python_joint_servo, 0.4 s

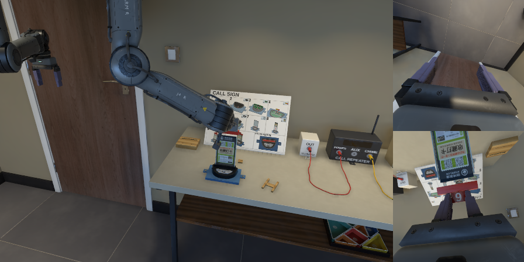R joints -19 -1 59 74 -57 -3 -15, 290 -491 992, 87 0 -50, 0 100 0, 33. L joints -9 -4 25 110 0 -99 -21, 340 391 1091, 0 0 -100, -9 100 0, 94. Torso joints 767. Base. Camera -652 -600 1416, 88 22 -43, 25 -97 1
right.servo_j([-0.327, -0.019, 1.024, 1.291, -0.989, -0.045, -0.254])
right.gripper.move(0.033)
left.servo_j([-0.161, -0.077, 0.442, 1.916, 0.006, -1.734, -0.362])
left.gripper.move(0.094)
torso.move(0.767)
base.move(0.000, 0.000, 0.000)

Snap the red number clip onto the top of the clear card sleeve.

right.servo_j([-0.323, 0.001, 1.009, 1.245, -0.990, -0.025, -0.279])
right.gripper.move(0.020)
